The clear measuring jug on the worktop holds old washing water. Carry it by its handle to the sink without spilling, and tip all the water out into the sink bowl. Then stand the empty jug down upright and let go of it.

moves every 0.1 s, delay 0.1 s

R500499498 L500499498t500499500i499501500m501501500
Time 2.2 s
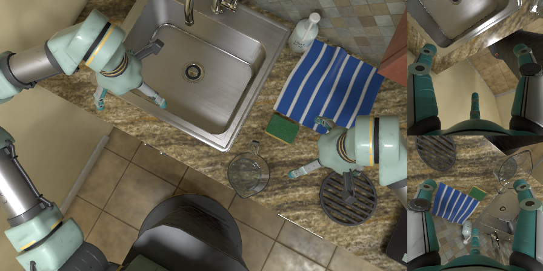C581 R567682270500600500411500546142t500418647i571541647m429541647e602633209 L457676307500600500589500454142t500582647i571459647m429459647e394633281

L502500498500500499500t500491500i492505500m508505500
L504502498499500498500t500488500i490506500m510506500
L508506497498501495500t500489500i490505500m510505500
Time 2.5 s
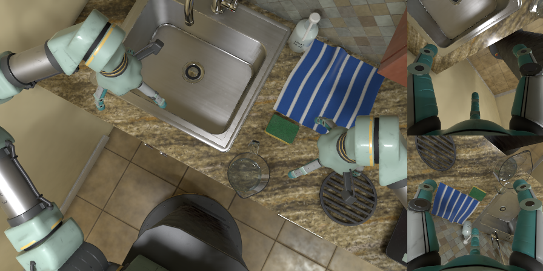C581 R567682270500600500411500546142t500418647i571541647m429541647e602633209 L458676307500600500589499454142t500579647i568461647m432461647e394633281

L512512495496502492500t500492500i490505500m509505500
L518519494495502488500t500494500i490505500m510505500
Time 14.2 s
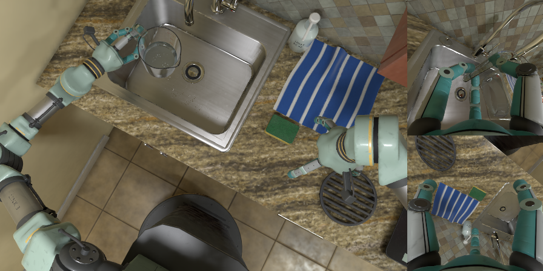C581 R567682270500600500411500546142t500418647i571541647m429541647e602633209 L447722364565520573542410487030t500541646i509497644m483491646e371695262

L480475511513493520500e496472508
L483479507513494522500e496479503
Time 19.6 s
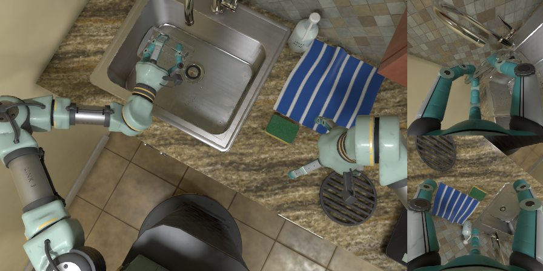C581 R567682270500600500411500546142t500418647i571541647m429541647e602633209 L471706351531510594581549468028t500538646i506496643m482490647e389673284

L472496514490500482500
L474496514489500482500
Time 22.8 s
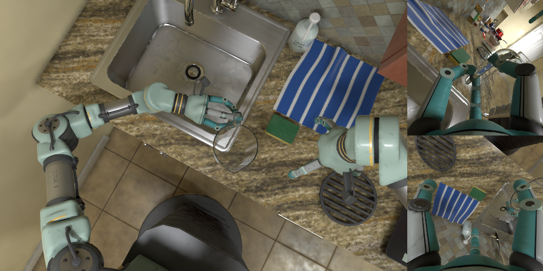C581 R567682270500600500411500546142t500418647i571541647m429541647e602633209 L524728300597517480510406469029t500540647i505497643m481491647e404704282

L528509472499511500500t500496500m512496496
L522514477500508500500m513496496
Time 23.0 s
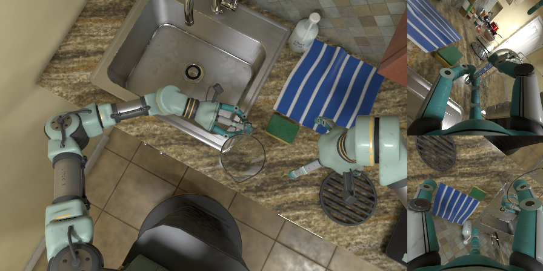C581 R568682270500600500411500546142t500418647i571541647m429541647e602633209 L530729294594517471507405469029t500539647i506496643m482490647e411706284

L516517482500506500500
L510519488500504501500
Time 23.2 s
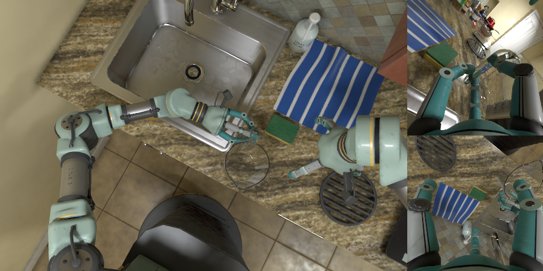C581 R568682270500600500411500546142t500418647i571541647m429541647e602633209 L535732290592516465505405469028t500539647i507496644m483489647e416708284

L506519493
L502518496e511508498
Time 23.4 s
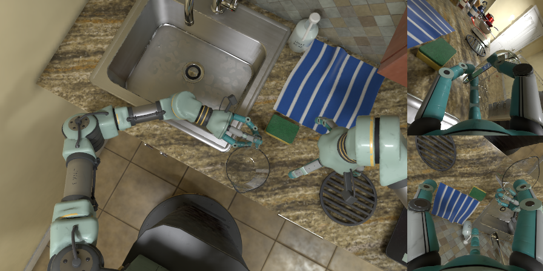C581 R568682270500600500411500546142t500418647i571541647m429541647e602633209 L537735287591517463504405468029t500538647i507495644m484488647e419710284

L501517498
L500512499
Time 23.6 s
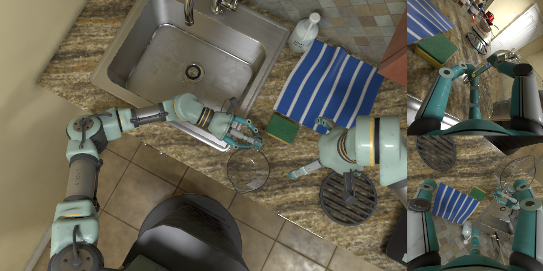C581 R568682270500600500411500546142t500418647i571541647m429541647e602633209 L538739287591517462505405468029t500538647i507495644m484488647e420712283

L499508499
L499503499
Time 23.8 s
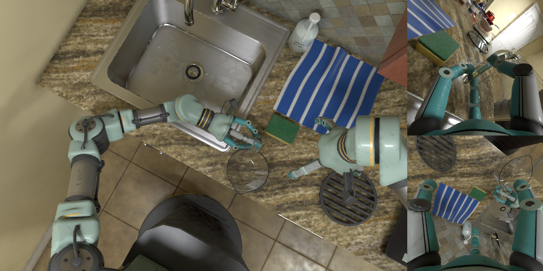C581 R568682270500600500411500546142t500418647i571541647m429541647e602633209 L538742287591517462505405468028t500538647i507495644m484488647e421713283

L499502498t500502499m499502500
L500500498t500503498m499504499
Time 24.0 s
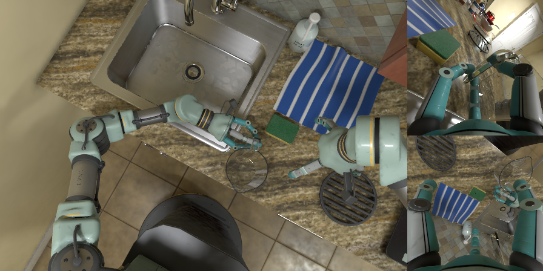C581 R568682270500600500411500546142t500418647i571541647m429541647e602633209 L538743287591517462505405468028t500538647i508496644m484489647e421714282

Lt500504497m499504499
Lm502501499
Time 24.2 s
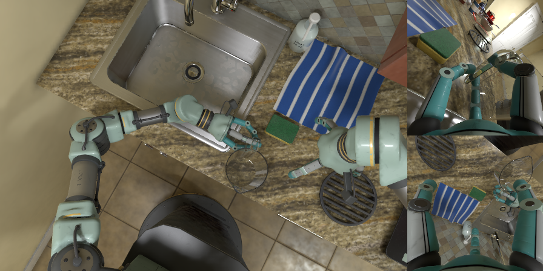C581 R568682270500600500411500546142t500418647i571541647m429541647e602633209 L537744286591517462505405468029t500540647i506497643m481492647e421714282

Lt500500499m506497499
Lt500497501m510492498
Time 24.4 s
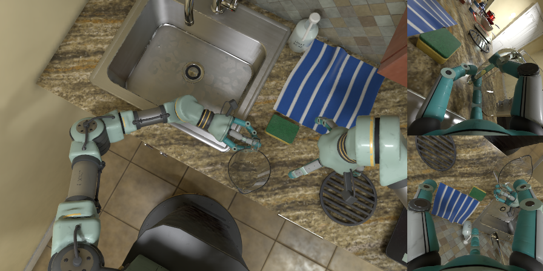C581 R568682270500600500411500546142t500418647i571541647m429541647e602633209 L538744286591517462505405468029t500542645i504499642m479495647e421714282

hold
L499498499
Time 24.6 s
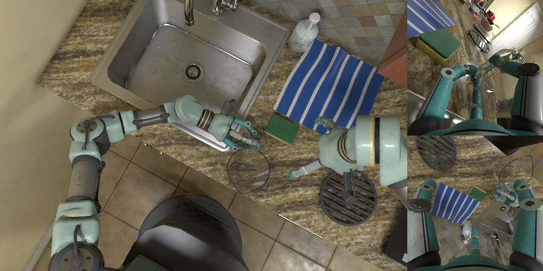C581 R568682270500600500411500546142t500418647i571541647m429541647e602633209 L538744286591517462505405468028t500541645i505499642m480493647e421714282

Lt500499500m504498500
Lm505498500
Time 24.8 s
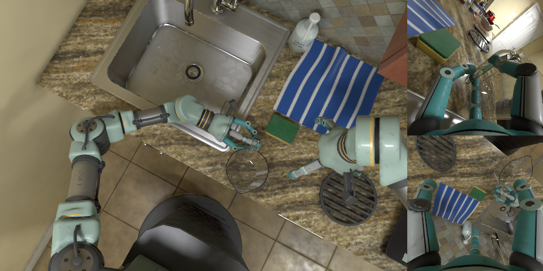C581 R568682270500600500411500546142t500418647i571541647m429541647e602633209 L538744286591517462505405468028t500540646i506497643m482491647e421714282

Lm507498500
Lm509497499
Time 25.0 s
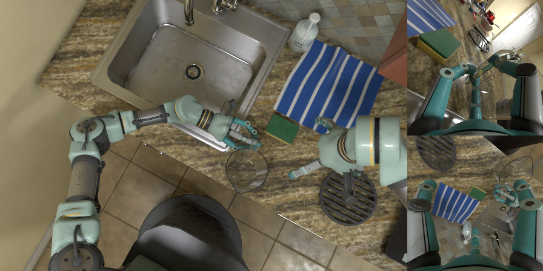C581 R568682270500600500411500546142t500418647i571541647m429541647e602633209 L538744287591517462505405468028t500539646i506497643m481491647e421714282

Lm510496497
Lt500500501i508495499m510496496
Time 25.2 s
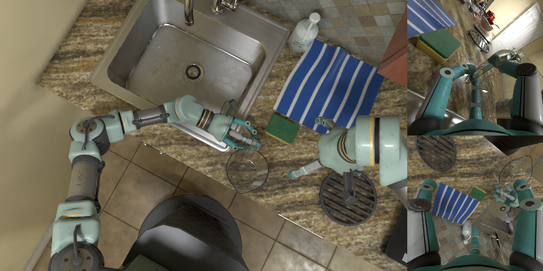C581 R568682270500600500411500546142t500418647i571541647m429541647e602633209 L538744287591517462505405468028t500539646i506497643m482491648e421714282

Lt500499502m510496495
Lt500498502i508494499m509496495
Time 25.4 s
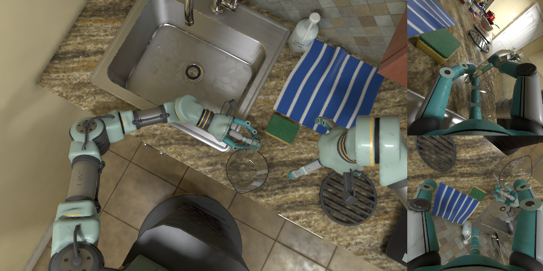C581 R568682270500600500411500546142t500418647i571541647m429541647e602633209 L538744286591517462505405468029t500540646i508496643m484490647e421714282

Lt500500501i507494498m505498496
Lt500501499i507494498m499501499
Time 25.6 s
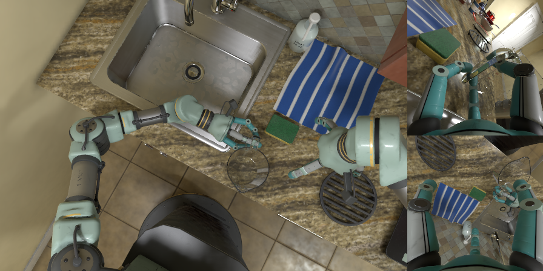C581 R568682270500600500411500546142t500418647i571541647m429541647e602633209 L538743286591517462505405468031t500539647i514493642m489488644e421714282

Li508494498m492504503
Li513493502m487507505
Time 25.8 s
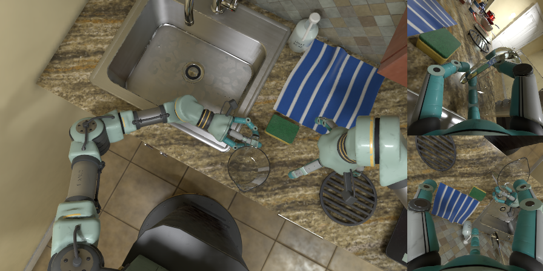C581 R568682270500600500411500546142t500418647i571541647m429541647e602633209 L537743286591517462505405468034t500539647i518489641m490488643e421714282

Li510495504m493502504
Li505498504m500499501
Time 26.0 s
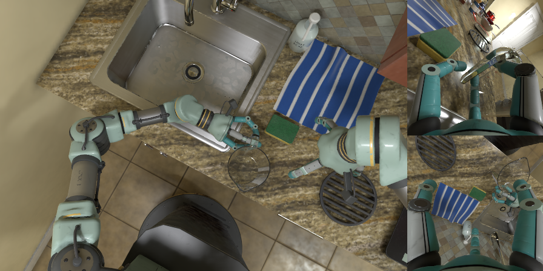C581 R568682270500600500411500546142t500418647i571541647m429541647e602633209 L538744287591517462505405468042t500540647i524485641m483492646e421714282

Li501500504
hold
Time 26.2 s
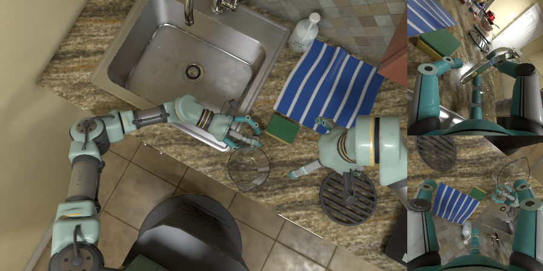C581 R568682270500600500411500546142t500418647i571541647m429541647e602633209 L538743287591517462505405468047t500540646i529483644m481492647e421714282

hold
hold
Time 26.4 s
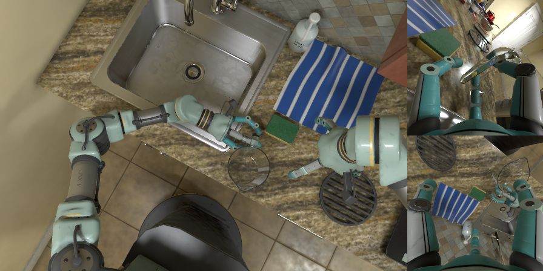C581 R568682270500600500411500546142t500418647i571541647m429541647e602633209 L538743287591517462505405468046t500540646i529483646m482491647e421714282

L498498498500502499500
L495497497500504499500
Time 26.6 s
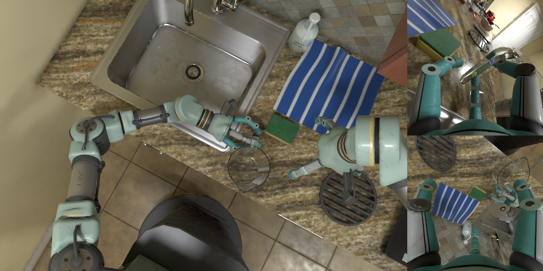C581 R568682270500600500411500546142t500418647i571541647m429541647e602633209 L538743287591517462505405468046t500540646i529483646m483491647e421714282

L488495501
L480493506500502500500
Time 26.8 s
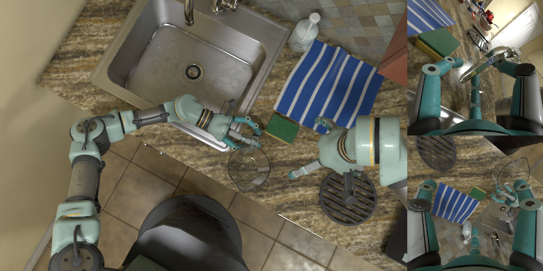C581 R568682270500600500411500546142t500418647i571541647m429541647e602633209 L537743286590517460503405468046t500540646i529483646m483491647e421714282

L469491512
L463487516
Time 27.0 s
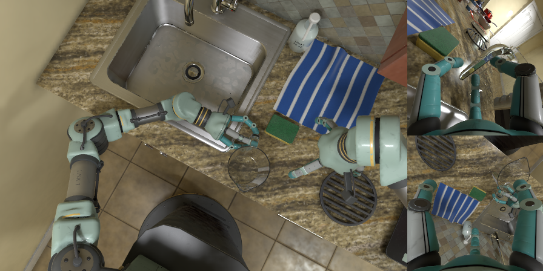C581 R568682270500600500411500546142t500418647i571541647m429541647e602633209 L534742287590517459503405468046t500540646i529483646m483491647e419713282

L460480517
L462472516
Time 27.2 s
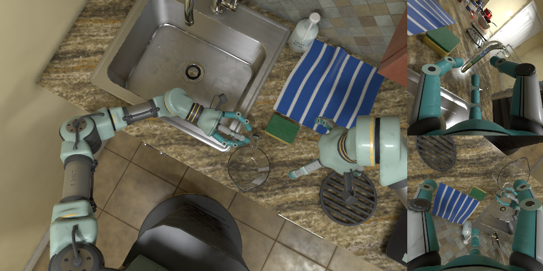C581 R568682270500600500411500546142t500418647i571541647m429541647e602633209 L527741290590517459503405468046t500540646i529483646m483491647e414711282

L468465514
L474462511
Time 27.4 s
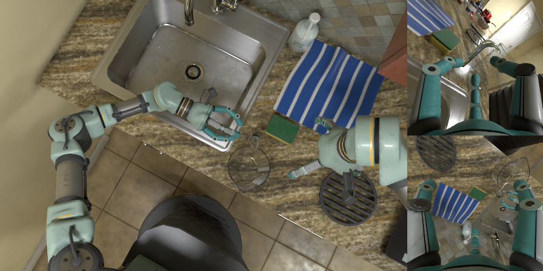C581 R567682270500600500411500546142t500418647i571541647m429541647e602633209 L520736294590517459503405468046t500540646i529483646m483491647e409707283

L481465508e485477505
L487471504
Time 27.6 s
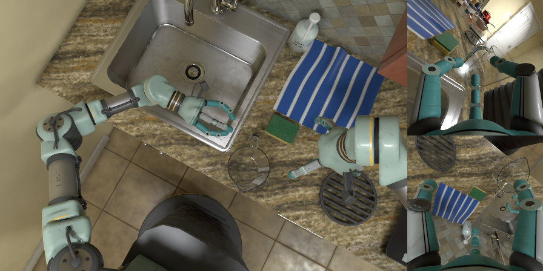C581 R567682270500600500411500546142t500418647i571541647m429541647e602633209 L515730296590517459503405468046t500540646i529483646m483491647e404703283

L493482501
hold
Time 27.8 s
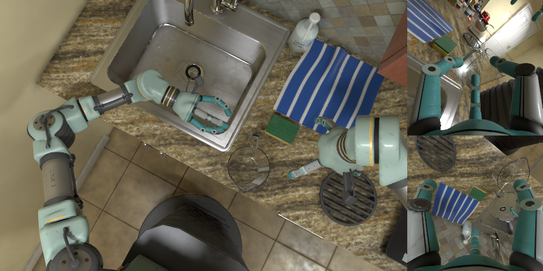C581 R567682270500600500411500546142t500418647i571541647m429541647e602633209 L512724297590517459503405468046t500540646i529483646m483491647e401699284

hold
hold
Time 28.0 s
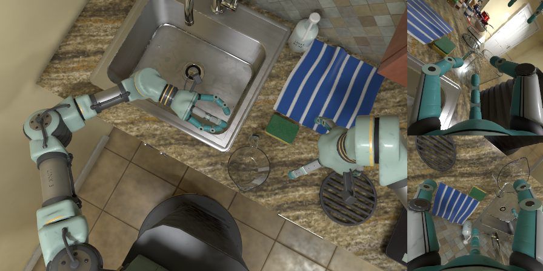C581 R567682270500600500411500546142t500418647i571541647m429541647e602633209 L511722297590517459503405468046t500540646i529483646m483491647e400698284

hold
hold
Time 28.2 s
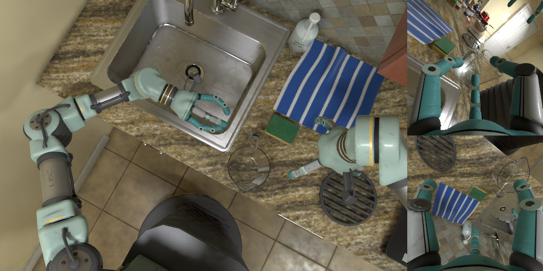C581 R567682270500600500411500546142t500418647i571541647m429541647e602633209 L511722298590516459503405468046t500540646i529483646m483491647e400698284

hold
L501499498
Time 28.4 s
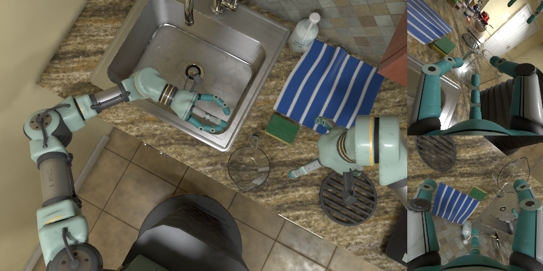C581 R567682270500600500411500546142t500418647i571541647m429541647e602633209 L511722297590516459503405468046t500540646i529483646m483491647e400698284

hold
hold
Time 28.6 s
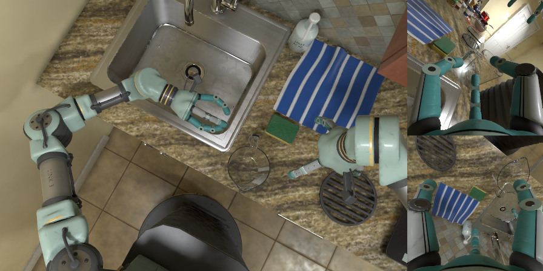C581 R567682270500600500411500546142t500418647i571541647m429541647e602633209 L511722297590516459503405468046t500540646i529483646m483491647e400698284

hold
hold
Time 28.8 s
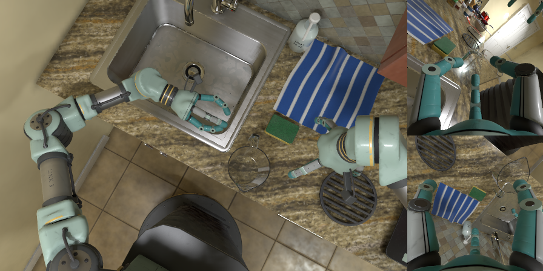C581 R567682270500600500411500546142t500418647i571541647m429541647e602633209 L511722297590516459503405469046t500540646i529483646m483491647e401698284

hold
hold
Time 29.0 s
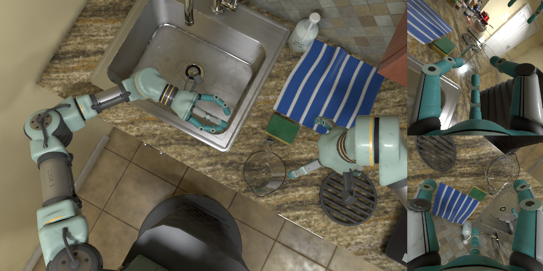C581 R567682270500600500411500546142t500418647i571541647m429541647e602633209 L511722297590516459503405469046t500540646i529483646m483491647e401698284

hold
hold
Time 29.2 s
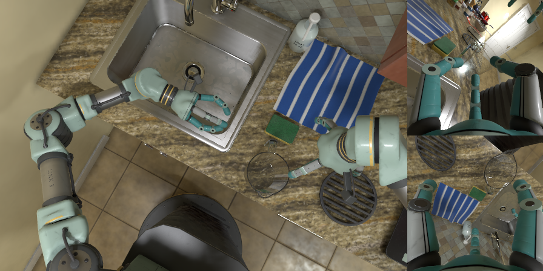C581 R567682270500600500411500546142t500418647i571541647m429541647e602633209 L511722297590516459503405469046t500540646i529483646m483491647e401698284

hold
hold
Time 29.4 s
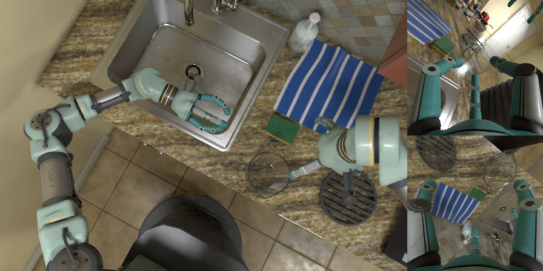C581 R567682270500600500411500546142t500418647i571541647m429541647e602633209 L511722297590516459503405469046t500540646i529483646m483491647e401698284

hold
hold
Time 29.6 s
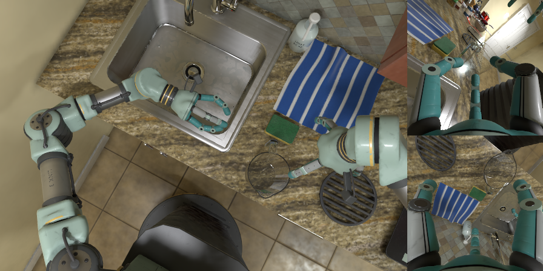C581 R567682270500600500411500546142t500418647i571541647m429541647e602633209 L511722297590516459503405469046t500540646i529483646m483491647e401698284

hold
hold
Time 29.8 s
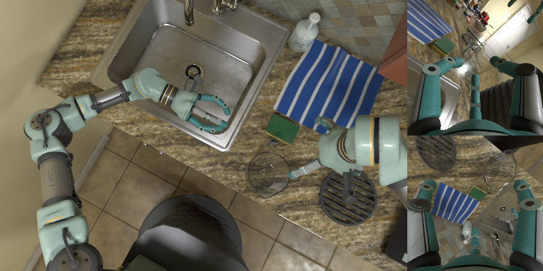C581 R567682270500600500411500546142t500418647i571541647m429541647e602633209 L511722297590516459503405469046t500540646i529483646m483491647e401698284

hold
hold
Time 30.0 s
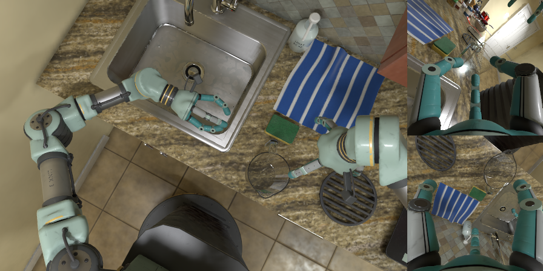C581 R567682270500600500411500546142t500418647i571541647m429541647e602633209 L511722297590516459503405469046t500540646i529483646m483491647e401698284

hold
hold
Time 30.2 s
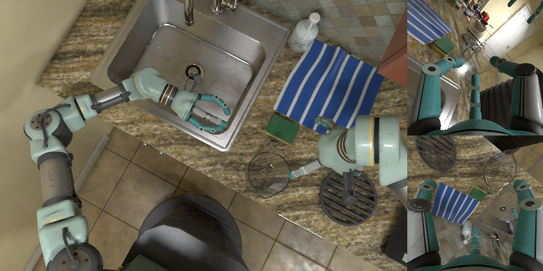C581 R567682270500600500411500546142t500418647i571541647m429541647e602633209 L511722297590516459503405469046t500540646i529483646m483491647e401698284

hold
hold
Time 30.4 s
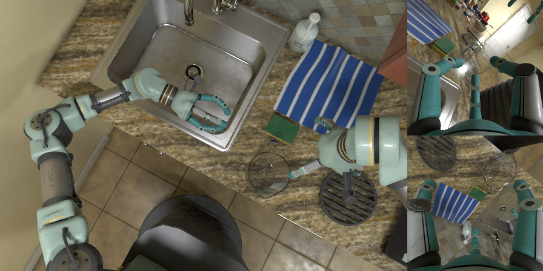C581 R567682270500600500411500546142t500418647i571541647m429541647e602633209 L511722297590516459503405469046t500540646i529483646m483491647e401698284

done
